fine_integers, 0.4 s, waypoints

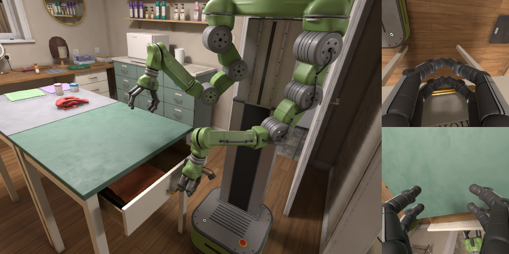R 343 -415 293, 31 -14 -94, -86 39 -34, 80, tips 18 -48 146, 18 48 147, -18 48 146, -18 -48 147. L 422 -87 27, 18 -14 -97, 98 3 18, 0, tips 18 7 146, 18 -5 146, -18 -5 145, -18 8 145. Base. Camera 968 273 653, -75 -49 -45, -57 82 5
34331,-41476,29268,-15813,24601,-4335,8041,1796,-4806,14636,1842,4835,14656,-1842,4828,14629,-1842,-4824,14672,42176,-8685,2713,20413,20812,401,0,1841,746,14587,1842,-542,14609,-1842,-516,14546,-1842,779,14532,0,0,0

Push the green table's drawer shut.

34340,-41560,29222,-15807,24598,-4309,8026,1796,-4828,14639,1842,4800,14657,-1842,4848,14625,-1842,-4844,14669,42312,-13278,2743,20423,20815,409,0,1841,512,14418,1842,-243,14513,-1842,-102,14441,-1842,462,14408,0,6,7
